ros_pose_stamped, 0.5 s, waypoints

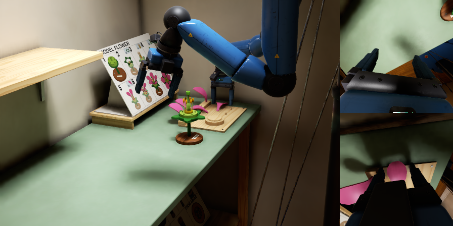R 461 -433 19, 0 2 -100, -100 -8 0, 70. L 412 266 278, 34 5 -94, -68 -68 -28, 94. Base. Camera -217 1380 665, 44 -83 -34, -89 -45 -4
right_pose: {position: {x: 0.4606, y: -0.4328, z: 0.0195}, orientation: {x: -0.733, y: 0.680, z: 0.008, w: 0.008}}
right_gripper: {position: 0.0705}
left_pose: {position: {x: 0.4124, y: 0.2660, z: 0.2782}, orientation: {x: -0.904, y: 0.391, z: -0.148, w: 0.091}}
left_gripper: {position: 0.0940}
base: {forward: 0.0000, left: 0.0000, turn_left: 0.000}

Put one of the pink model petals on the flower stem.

right_pose: {position: {x: 0.4608, y: -0.4327, z: 0.0182}, orientation: {x: -0.733, y: 0.680, z: 0.008, w: 0.008}}
right_gripper: {position: 0.0305}
left_pose: {position: {x: 0.4123, y: 0.2660, z: 0.2782}, orientation: {x: -0.904, y: 0.391, z: -0.148, w: 0.091}}
base: {forward: 0.0001, left: 0.0000, turn_left: 0.000}
